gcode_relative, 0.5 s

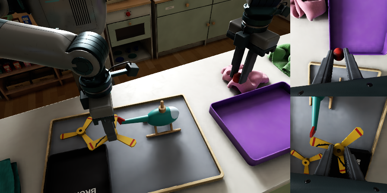R 640 73 859, 0 0 -100, 100 -4 0, 27. L 576 496 899, 0 0 -100, 97 23 0, 26. Camera 1017 108 1349, -70 13 -71, 25 97 -6

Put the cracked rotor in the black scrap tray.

T1 G91 G1 X38.8 Y-90.1 Z-50.4 A0.0 B0.0 C0.0 S17.1
T2 G91 G1 X0.2 Y-0.2 Z0.0 A0.0 B0.0 C0.0 S0.5
